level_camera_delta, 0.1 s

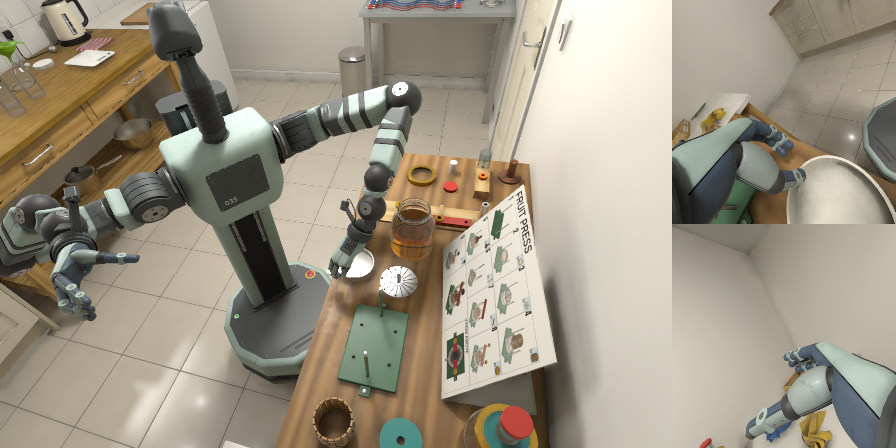R -379 437 316, 97 8 -24, -21 -23 -95, 81, tips 13 -10 103, 18 89 104, 3 90 105, -11 90 102. L -69 839 603, -10 99 10, 65 -1 76, 27, tips 13 -19 104, 20 -59 105, 5 -59 105, -8 -34 56. Base. Camera 894, -7 74 67, 99 10 0

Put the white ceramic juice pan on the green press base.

R500500499 L501507500500500500501t500500500i500500500m500500500r500500500 B500500500
